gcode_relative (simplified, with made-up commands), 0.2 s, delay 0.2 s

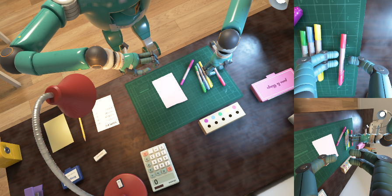R 502 -20 911, 15 73 -66, 13 65 75, 26, tips 0 -22 129, 12 21 130, -12 21 130. L 569 254 753, 0 1 -100, 7 100 1, 20, tips 0 19 130, 12 -18 131, -12 -18 131. Base. Camera 889 -132 1619, -37 5 -93, 41 90 -11

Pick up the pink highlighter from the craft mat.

T1 G91 G1 X0.0 Y0.0 Z0.0 A0.0 B0.0 C0.0 S26.1
T2 G91 G1 X0.0 Y0.0 Z0.0 A0.0 B0.0 C0.0 S5.9
T2 M100 (thumb) 0.0 -2.4 0.0
T2 M100 (index) 0.0 3.5 0.0
T2 M100 (middle) 0.0 3.5 0.0
